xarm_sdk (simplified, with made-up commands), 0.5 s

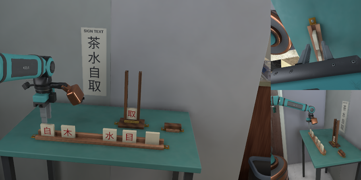R 619 -26 97, 0 -1 -100, 100 -5 0, 33. Camera -356 -408 612, 93 1 -36, 3 -100 4
arm.set_servo_cartesian([619.2, -26.4, 96.6, -179.9, 0.3, 87.0])
arm.set_gripper_position(254)

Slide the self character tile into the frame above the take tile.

arm.set_servo_cartesian([618.8, -26.9, 53.0, -179.9, -0.1, 87.0])
